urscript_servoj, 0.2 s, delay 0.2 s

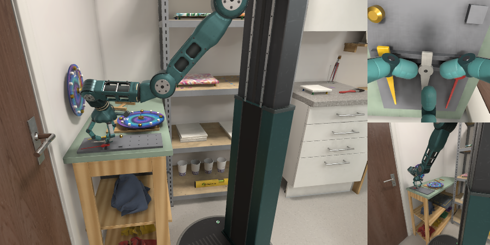R joints 27 33 59 -37 -99 -75, 481 -271 885, 9 -2 -100, 69 72 5, 29, tips 0 -23 136, 20 11 136, -20 11 136. Torso joints 772. Base. Camera 582 684 1330, -41 -83 -38, -89 45 0
servoj([0.4656, 0.5822, 1.0366, -0.6486, -1.7259, -1.3155])
rq_move(205)
set_thumb([0.000, -0.023, 0.136])
set_index([0.020, 0.011, 0.136])
set_middle([-0.020, 0.011, 0.136])
set_torso([0.772])
set_base([0.000, 0.000, 0.0000])

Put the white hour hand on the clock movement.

servoj([0.4718, 0.5882, 0.9937, -0.6399, -1.6928, -1.2869])
rq_move(225)
set_thumb([0.000, -0.019, 0.136])
set_index([0.015, 0.008, 0.134])
set_middle([-0.015, 0.009, 0.134])
